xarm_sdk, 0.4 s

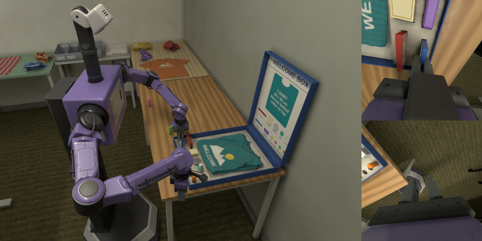R 430 -335 202, 0 0 -100, -10 -99 0, 30. L 423 171 80, 0 0 -100, -97 -24 0, 11. Base. Camera 428 -966 1056, 0 80 -59, 100 0 0
right.set_servo_cartesian([430.3, -334.7, 202.4, 179.8, -0.2, -5.9])
right.set_gripper_position(269)
left.set_servo_cartesian([423.3, 170.7, 79.8, 179.9, -0.2, -76.2])
left.set_gripper_position(101)
base.move(0.0, 0.0, 0.0)

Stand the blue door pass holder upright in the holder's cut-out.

left.set_servo_cartesian([423.6, 171.0, 64.0, 179.9, -0.2, -76.2])
left.set_gripper_position(77)
